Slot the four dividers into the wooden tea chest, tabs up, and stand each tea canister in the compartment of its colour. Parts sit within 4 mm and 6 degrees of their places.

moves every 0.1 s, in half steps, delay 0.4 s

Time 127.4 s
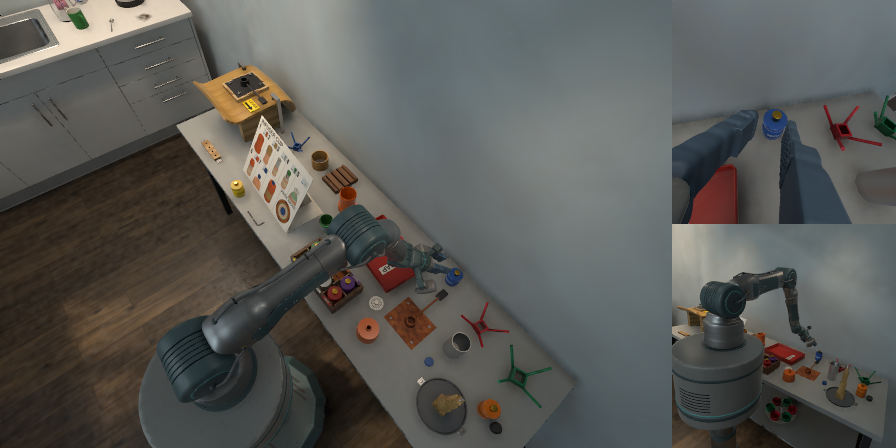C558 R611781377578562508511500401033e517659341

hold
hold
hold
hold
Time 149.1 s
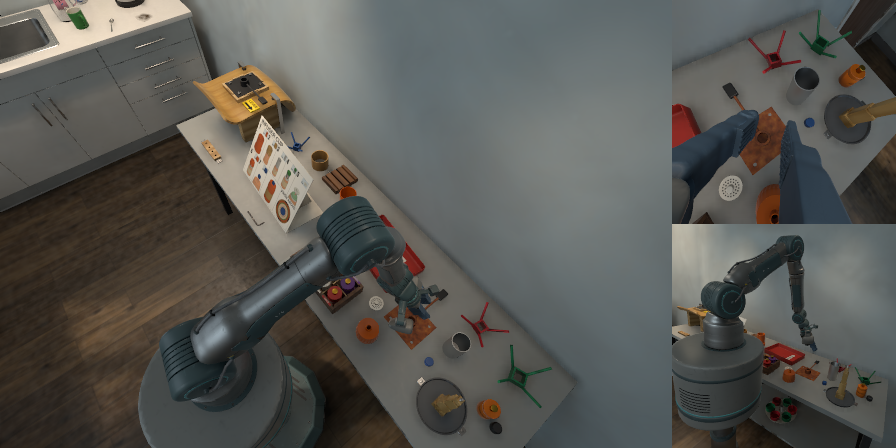C558 R581767329550586487476499403032e514625320

R570504411501508503500
R564506409502506505500
R563510408502504505500
R560514404501504503500
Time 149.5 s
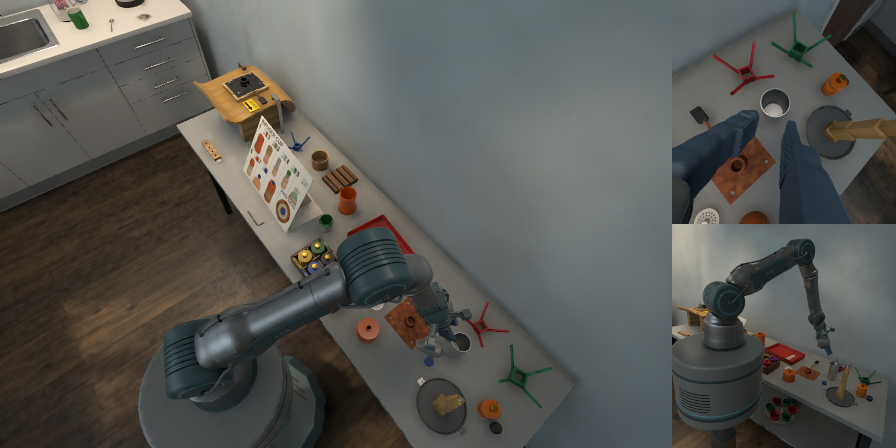C558 R598767312545588485468499405032e521629308

R556520403501504503500
R551526405501502503500
R547536407501502503500
R541542416501502503500
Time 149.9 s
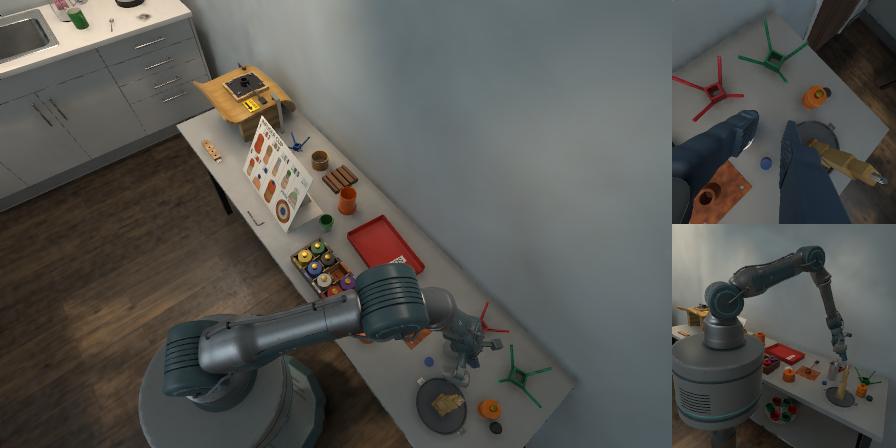C558 R613770293540590484464500407032e528636295

R530542441501502503500
R517536468
R507520490500502500500
hold
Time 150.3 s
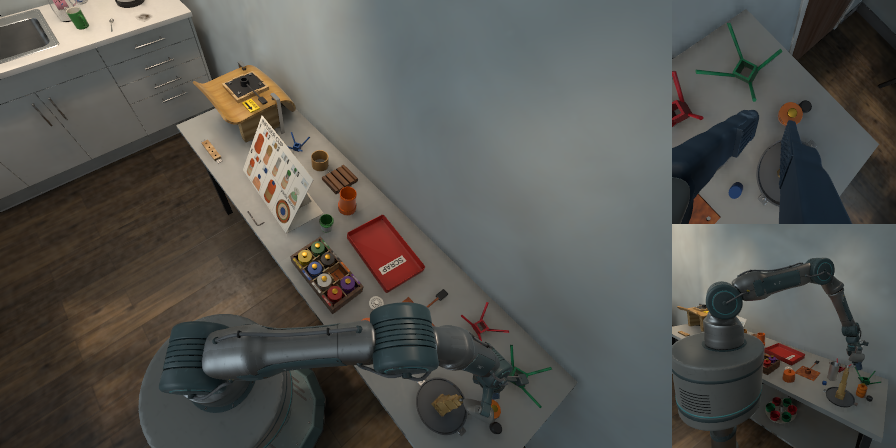C558 R624776274537591484462500408032e533648283

hold
hold
R496498498
hold
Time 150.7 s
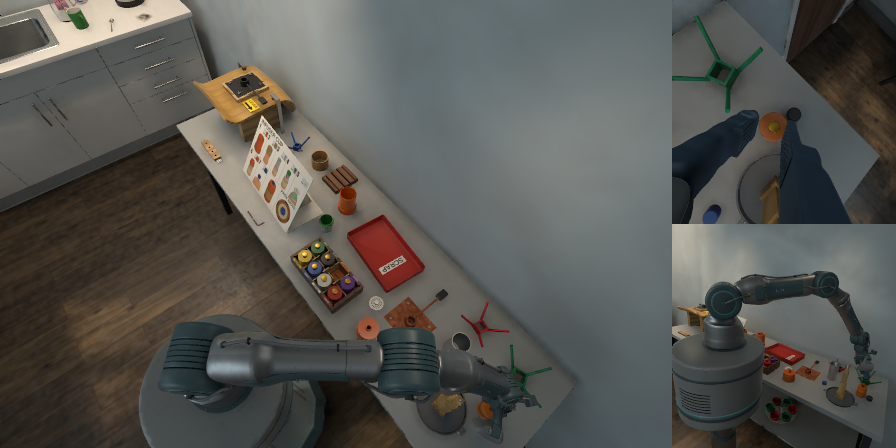C558 R629784265535592485460500408032e536659278

R496498500
R493498501
hold
hold
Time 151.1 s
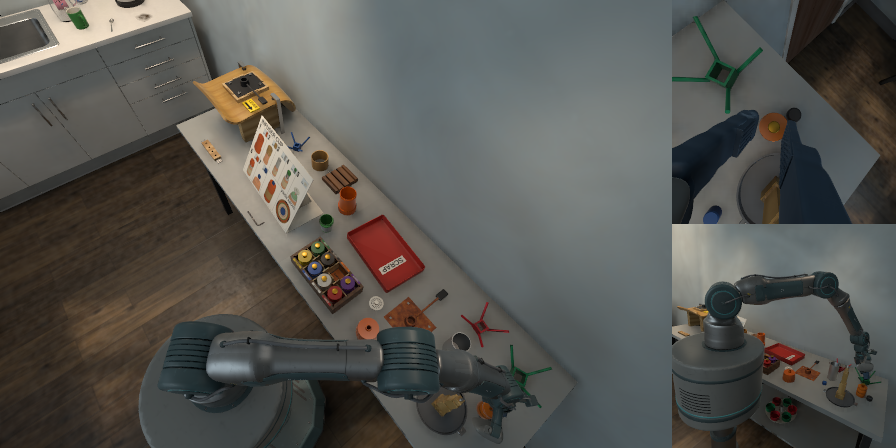C558 R630784265535592484460500408032e536659278

R497498501
R501516498
R507536494
R510550492
